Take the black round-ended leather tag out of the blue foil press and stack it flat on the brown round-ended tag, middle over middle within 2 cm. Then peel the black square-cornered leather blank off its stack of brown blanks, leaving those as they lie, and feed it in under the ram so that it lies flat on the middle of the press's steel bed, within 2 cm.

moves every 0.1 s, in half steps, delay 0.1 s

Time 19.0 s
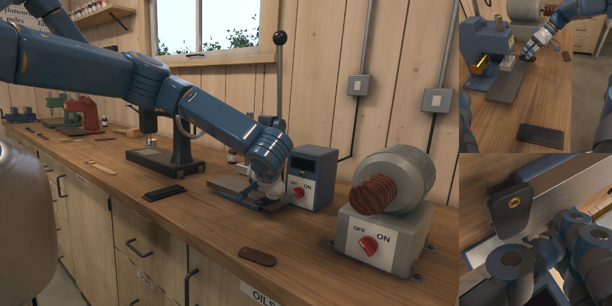C514 R523566422512564576451437561000t500511606i513524624m484523624e451496405 L431504471583520448448497415115t500572616i515429617m485429617e350435462

R489492485510548541500
R489494485509548539500
R490492487507550540500
R490494487508550542500
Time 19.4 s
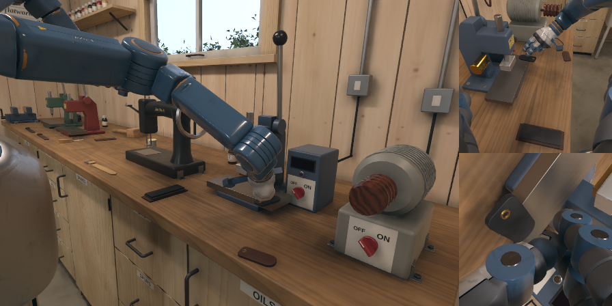C514 R521565419520564574497425566000t500511606i513524624m484523624e449489406 L431504471583520448448497415115t500572616i515429617m485429617e350435462

R488494488510548541500e493466504
R489494485510548541500
R488494488507548540500
R490494490508544537500
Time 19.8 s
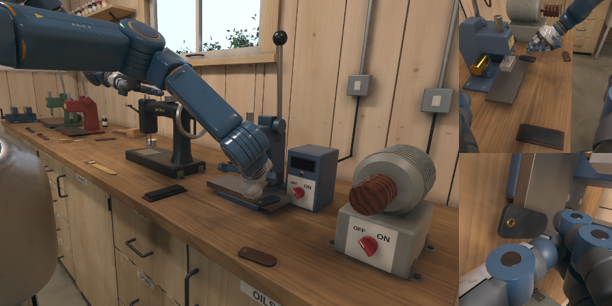C514 R519564416526566570543427553000t500511606i513524624m484523624e448480407 L431504471583520448448497415115t500572616i515429617m485429617e351435462

R492494491506538531500
R495496491504526523500
R497496495503516512500
R498498497501508506500
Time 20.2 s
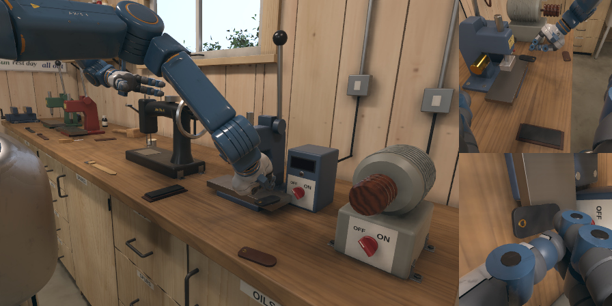C514 R517563415529569566569437536000t500511606i513524624m484523624e448475406 L431504471583520448448497415115t500572616i515429617m485429617e350435462

hold
hold
hold
Rt500489508i500507501m500508501
Rt500466517i501522501m500523501
